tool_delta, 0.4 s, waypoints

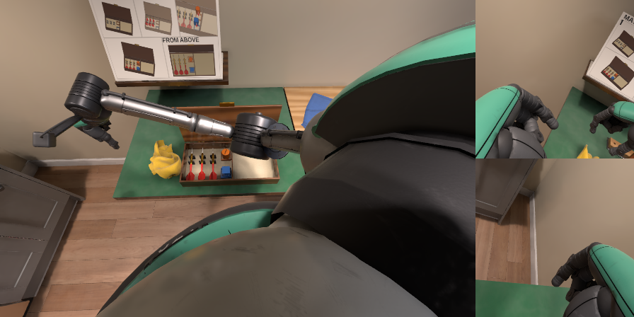R -383 412 295, -2 100 1, -90 -2 43, 28, tips 15 17 124, 15 77 125, 6 43 74, -10 40 66, -21 39 59. L -492 317 137, 66 50 57, 66 0 -75, 24, tips 15 -19 125, 15 -74 125, 6 -43 74, -10 -41 66, -22 -39 59. Base. Head -35 59. Camera 636, 0 86 50, 100 0 0

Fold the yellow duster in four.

R500500500500500500501t500499500m500500500r500500500l500500500 L500500500500500500501t500500500i500500500m500500500r500500500l500500500 B493569422 E501500
